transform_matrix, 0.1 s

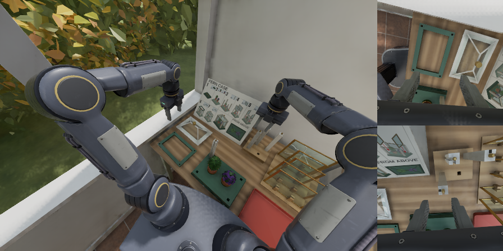R 564 -95 247, 0 1 -100, -23 -97 -1, 38. L 403 318 285, 0 0 -100, 99 -12 0, 68. Base. Camera 40 37 740, 56 30 -77, 48 -88 0
right matrix: 0.973 -0.229 -0.004 0.564 -0.229 -0.973 0.007 -0.095 -0.006 -0.005 -1.000 0.247; gripper: 0.038
left matrix: 0.118 0.993 0.004 0.403 0.993 -0.118 -0.002 0.318 -0.001 0.004 -1.000 0.285; gripper: 0.068
base: 0.000 0.000 0.000

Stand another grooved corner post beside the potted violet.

right matrix: 0.973 -0.230 0.001 0.574 -0.230 -0.973 0.004 -0.105 0.000 -0.004 -1.000 0.229
left matrix: 0.118 0.993 0.004 0.402 0.993 -0.118 -0.001 0.318 -0.001 0.004 -1.000 0.285
base: 0.000 0.000 0.001
